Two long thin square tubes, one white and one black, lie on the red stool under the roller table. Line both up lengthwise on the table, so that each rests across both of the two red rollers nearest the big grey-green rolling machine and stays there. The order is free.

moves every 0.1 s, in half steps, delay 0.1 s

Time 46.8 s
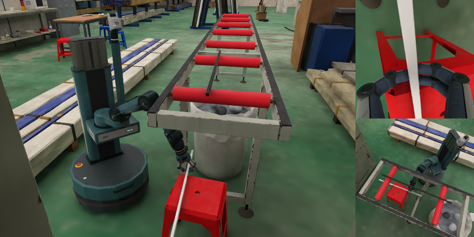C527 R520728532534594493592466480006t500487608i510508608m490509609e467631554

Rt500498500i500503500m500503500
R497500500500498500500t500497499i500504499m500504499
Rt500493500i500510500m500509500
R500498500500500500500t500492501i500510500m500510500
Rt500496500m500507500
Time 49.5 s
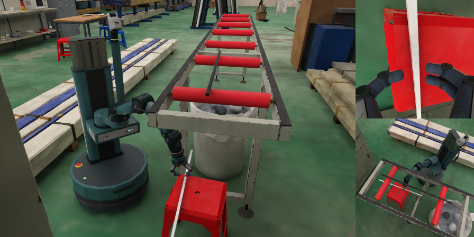C527 R511718508521597491596478483028t500478608i510521609m490521609e461631545

R500516446
R511524468499500502500
R511516486
hold
hold
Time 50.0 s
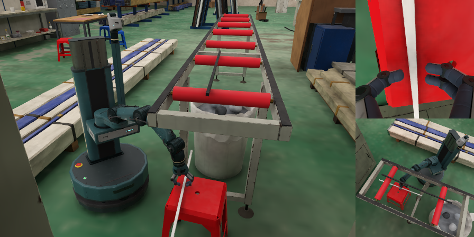C527 R512722497516598491597483483028t500478608i510521609m490521609e463644538

hold
hold
R499504502
R500508500
R500510500
R499508502
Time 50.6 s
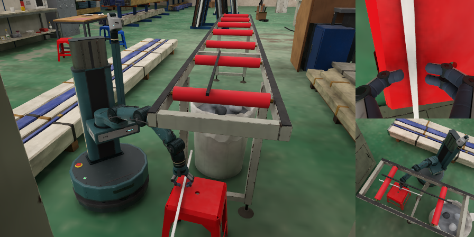C527 R512723497516598491597482483028t500478608i510521609m490521609e463645538

R499508502
R499510502
R499510502
R497508500
R498508499
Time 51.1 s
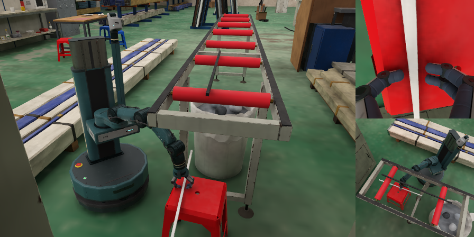C527 R512726497516598491597482483028t500478608i510521609m490521609e463647537

R498510499
R499498502
Rt500499502
hold
hold
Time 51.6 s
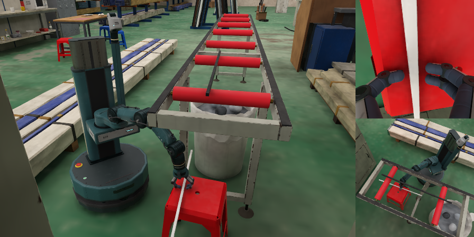C527 R512727497516598491597482483027t500479608i510521609m490521609e463647537

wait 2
Rt500501500i500499500m500499500
R498502499t500505500i500495500m500495500
R498504499
R499504502i500495500m500495500
R499504502t500502500i500495500m500495500
R500506500t500502500i500495500m500495500
